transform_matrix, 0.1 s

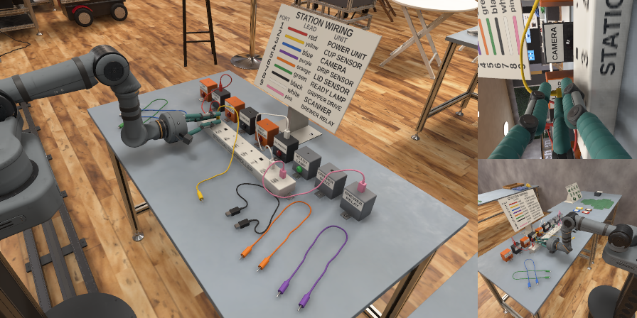R 702 158 64, 99 -1 -13, -10 -64 -76, 17. Base. Camera 178 -742 694, 45 64 -62, 82 -57 0
matrix: 0.077 -0.100 0.992 0.702 -0.767 -0.641 -0.005 0.158 0.637 -0.761 -0.125 0.064; gripper: 0.017
base: 0.000 0.000 0.000

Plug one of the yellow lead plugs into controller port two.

matrix: 0.078 -0.103 0.992 0.701 -0.767 -0.641 -0.006 0.157 0.637 -0.760 -0.129 0.063; gripper: 0.029
